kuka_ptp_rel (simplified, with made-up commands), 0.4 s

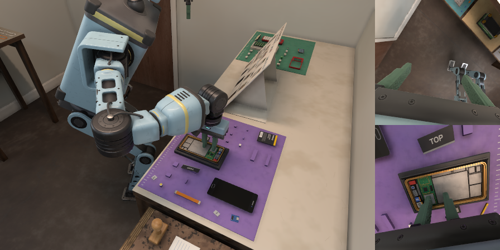R joints 114 82 -85 120 -94 87 -25, 415 -417 30, 1 -1 -100, -89 46 -2, 25. L joints 48 103 7 123 113 -102 35, 345 429 208, 0 0 -100, 0 -100 0, 110. Torso joints 331. Base. Camera 332 -1022 689, 0 74 -68, 100 -1 0

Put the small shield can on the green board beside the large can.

R: PTP_REL {A1 1.61, A2 6.73, A3 3.26, A4 3.72, A5 3.99, A6 4.01, A7 -15.17}
L: PTP_REL {A1 0.43, A2 -0.23, A3 -0.26, A4 0.11, A5 -0.09, A6 -0.22, A7 0.09}
